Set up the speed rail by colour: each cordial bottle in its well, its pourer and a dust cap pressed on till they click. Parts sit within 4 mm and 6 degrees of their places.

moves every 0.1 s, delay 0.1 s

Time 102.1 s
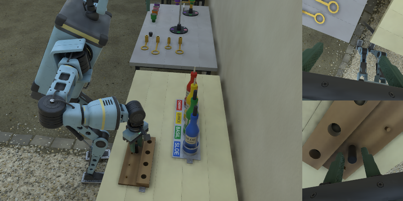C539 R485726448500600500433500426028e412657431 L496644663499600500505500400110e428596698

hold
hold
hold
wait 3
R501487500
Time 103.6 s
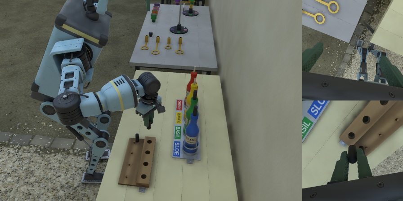C539 R501698461500600500433500426017e428653431 L496644663499600500505500400110e428596698

R532466527e542483512 Le500500500
R533466528
R533467528
R533469529499501500500
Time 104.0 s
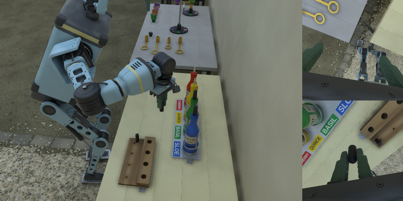C539 R517680475500600501433500426017e451645439 L496644663499600500505500400110e428596698

R534470529
R535472530
R535474531e536480532
R537476532e534479536
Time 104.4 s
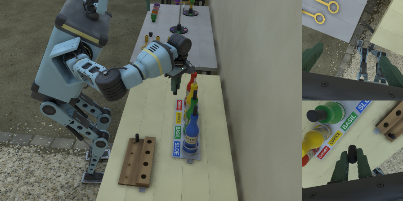C539 R530669487499600500433500426017e465639448 L496644663499600500505500400110e428596698

R537479532e532481539
R536484531e527481540
R533489528e523484539
R525493521
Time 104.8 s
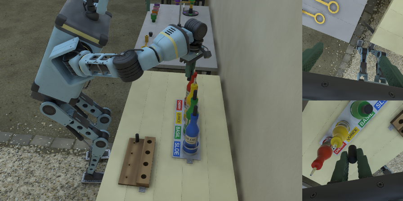C539 R548660502499600500433500426017e482628470 L496644663499600500505500400110e428596698

R517498514
R509500507500500499500
hold
hold
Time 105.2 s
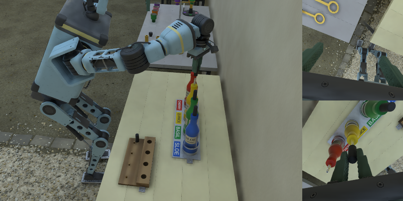C539 R553659506500600500433500426017e485627476 L496644663499600500505500400110e428596698

hold
R499507500
R499514500
R499516500
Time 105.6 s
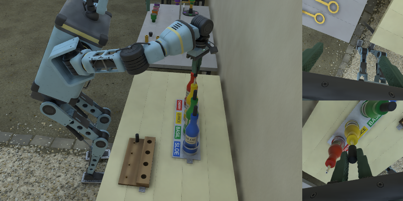C539 R552662506500600500433500426017e485629474 L496644663499600500505500400110e428596698

R500514500
R500514500
R500514500
R500514500
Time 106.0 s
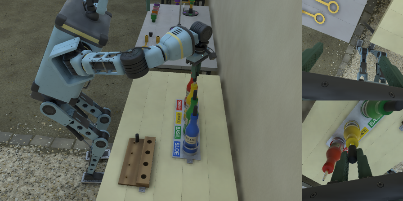C539 R552668506500600500433500426017e485632472 L496644663499600500505500400110e428596698

R499514500
R500513500
R500513500
R499513500
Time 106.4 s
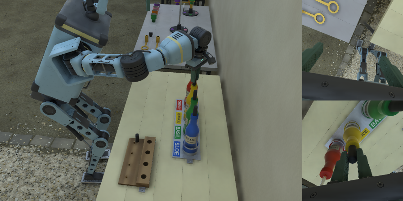C539 R552673506501600500433501426017e485634471 L496644663499600500505500400110e428596698

R500516499
R500517499
R500516499
hold
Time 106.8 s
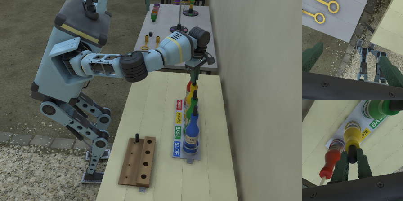C539 R552673506502600500433502426017e485634471 L496644663499600500505500400110e428596698

hold
R500508499
R500502499500500502517
R500500499
R500498500
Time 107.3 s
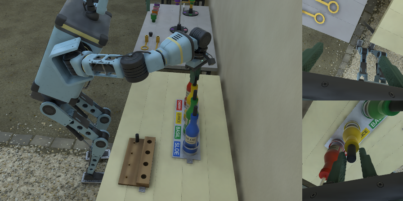C539 R552673506500600500433501426033e485634471 L497644663499600500505500400110e428597698

hold
hold
hold
hold
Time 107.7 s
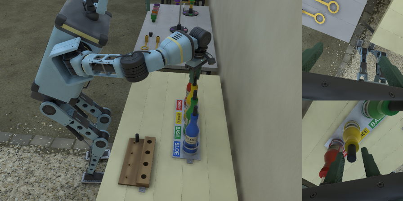C539 R552673506500600500433501426034e485634471 L496644663499600500505500400110e428596698

hold
R500485500
R498472499
R484475491e489487489
R469488481e478495470
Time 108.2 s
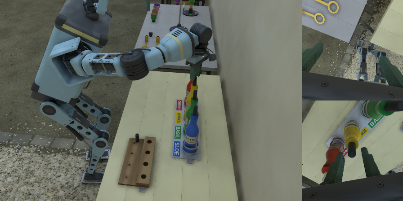C539 R552667506500600500433501426034e485632472 L496644663499600500505500400110e428596698

R461505474e472505460
R459520474e468513458
R460529475
R462534477
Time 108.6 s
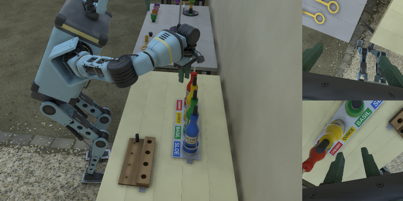C539 R536668496501600500433501426034e473633456 L496644663499600500505500400110e428596698

R464536478
R465537478
R466538478
R467539479500499501500
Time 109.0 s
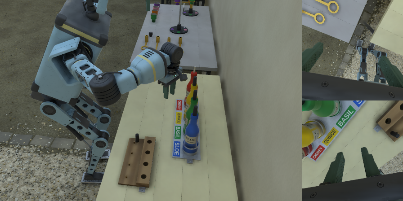C539 R520683486501600500433501426034e458642443 L496644663499600500505500400110e428596698

R467539480
R467538480
R466538479
R466536479
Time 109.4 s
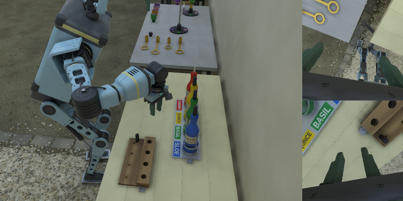C539 R503703476500600500433500426034e437652433 L496644663499600500505500400110e428596698

R466531479
R468526480
R474517484
R482509489e477506500
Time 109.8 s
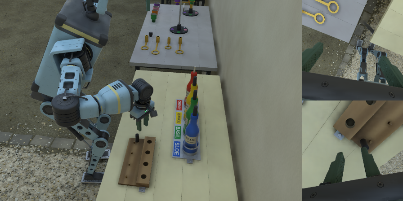C539 R489716467500600500433500426034e420656431 L496644663499600500505500400110e428596698

R491504495e488505501
hold
hold
hold
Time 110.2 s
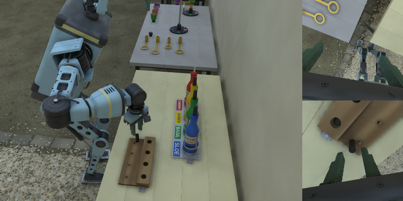C539 R486717465500600500433500426034e417657431 L496644663499600500505500400110e428596698

R500512499
R500523499
R500522500
R500515500
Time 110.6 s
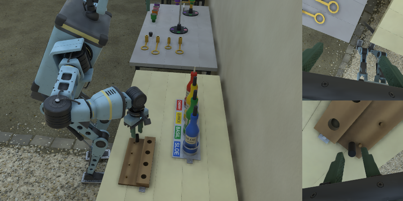C539 R486724465500600500433500426034e418657431 L496644663499600500505500400110e428596698

R500508500
hold
hold
R500500500500500500466
hold
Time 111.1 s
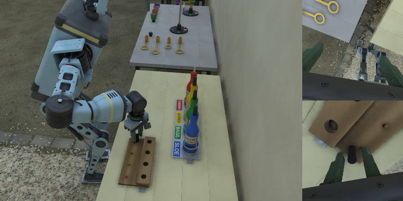C539 R486727465500600500433500426034e418657431 L496644663499600500505500400110e428596698

hold
hold
hold
hold
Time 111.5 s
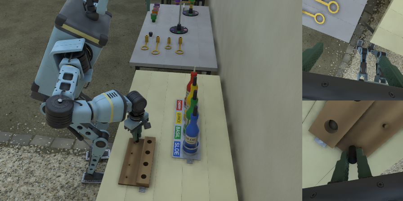C539 R486727465500600499433500426016e418657431 L496644663499600500505500400110e428596698

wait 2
R500487500
R502474501
R508466507
R515462515
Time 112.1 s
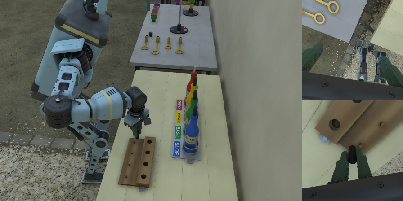C539 R487717466500600500433500426016e419656431 L496644663499600500505500400110e428596698

R521460520
R524460523
R526462525
R528463527e541484510
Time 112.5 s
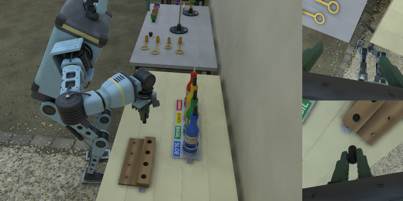C539 R497699476500600500433500426016e434652433 L496644663499600500505500400110e428596698

R529465528e540481514
R529466528e540481516
R530468528e539481519
R531469529e538480522
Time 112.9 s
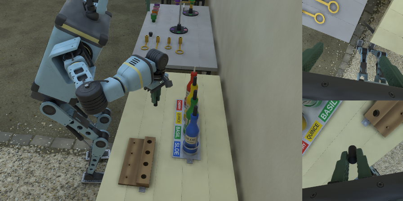C539 R510684488500600500433500426016e452643440 L496644663499600500505500400110e428597698

R531471531e538480526
R532472532e536479529
R533474532500501499500e535481532
R534476533
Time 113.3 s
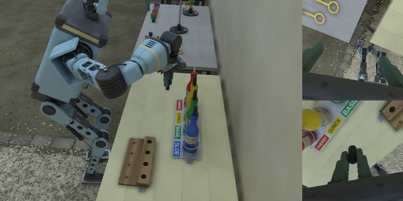C539 R523672500500600500433500426016e465637449 L496644663499600500505500400110e428597698

R535480533
R536482534
R536484535
R536487535
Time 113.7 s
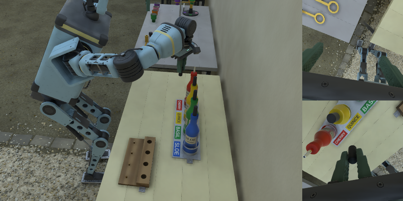C539 R540663517499600500433500426016e483629471 L496644663499600500505500400110e428596698

R535491533
R531494530
R524497523
R516499515
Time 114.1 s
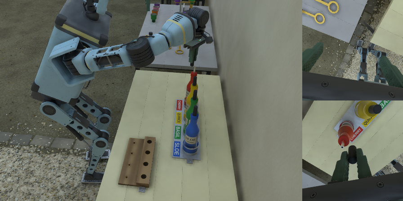C539 R553659530499600500433500426016e492627490 L496644663499600500505500400110e428596698

R508500506
hold
hold
R500500500
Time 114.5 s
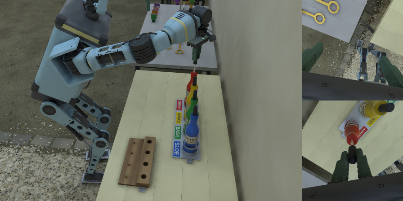C539 R555659532500600500433500426016e492627494 L496644663499600500505500400110e428596698

R500501500
R500507500
R500513500
R500515500
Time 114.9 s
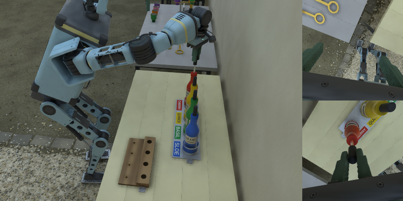C539 R556661532500600500433500426016e493627493 L496644663499600500505500400110e428596698

R500514500
R500514500e499503495
R500514500
R499513500
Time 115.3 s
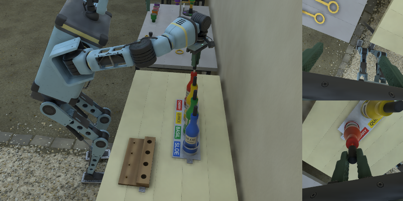C539 R556668532500600500433500426016e493630491 L496644663499600500505500400110e428596698

R500514500
R500514499
R500513500
R499513500
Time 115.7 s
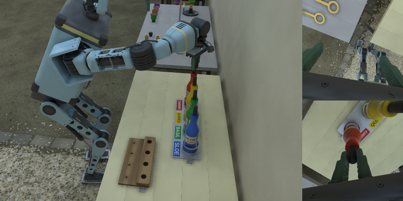C539 R556673532501600501433501426016e493632489 L496644663499600500505500400110e428596698

R500516500
R501517500
R500517500499499502500
hold
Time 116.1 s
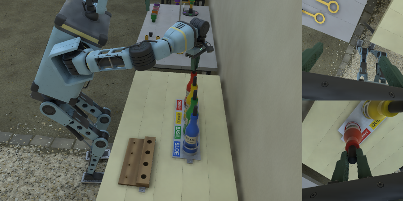C539 R556673532502600500433501426016e493632489 L496644663499600500505500400110e428596698

hold
R500509499
R500502499499500502518
R500501500
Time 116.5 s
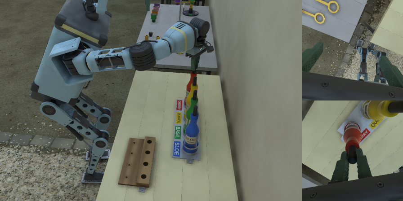C539 R555673532500600500433500426021e493633489 L496644663499600500505500400110e428597698

R500500500500500500500
hold
R500498500
hold
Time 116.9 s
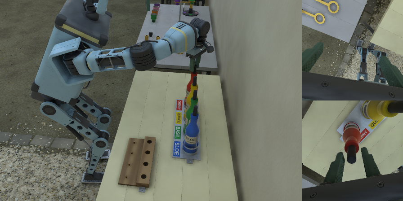C539 R555673532500600500433500426034e493633489 L496644663499600500505500400110e428596698

hold
hold
hold
R500485500
R498471500500500500536
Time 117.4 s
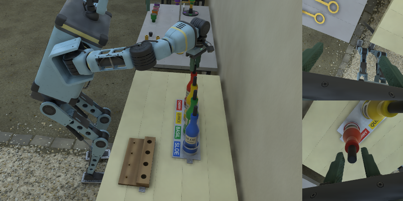C539 R555672532500600500433500426034e493632489 L496644663499600500505500400110e428596698

R486469500
R473475498
R464484497
R462492497
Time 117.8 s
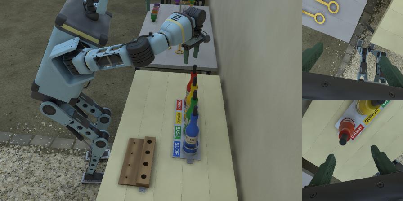C539 R547660532501600500433500426070e490627487 L496644663499600500505500400110e428596698

R470496498e488494479
R480497499e492494488
R490499500e496498494
R497500500e500501499
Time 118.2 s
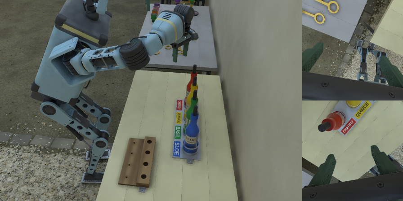C539 R535658531501600500433500426070e485624477 L496644663499600500505500400110e428596698

hold
hold
hold
hold
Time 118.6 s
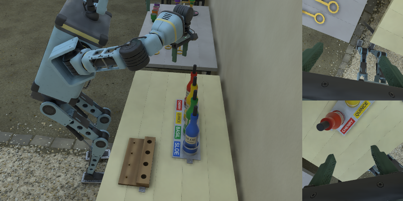C539 R535658531500600500433500426070e485625477 L496644663499600500505500400110e428596698

hold
hold
hold
hold
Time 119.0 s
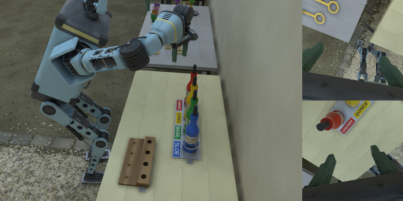C539 R535658531500600500433500426070e485625477 L496644663499600500505500400110e428596698

hold
hold
hold
hold
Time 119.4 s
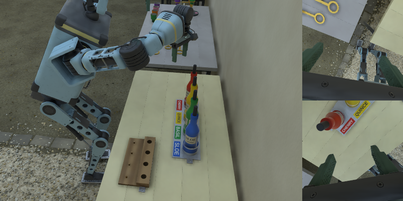C539 R535658531500600500433500426070e485625477 L496644663499600500505500400110e428596698

done
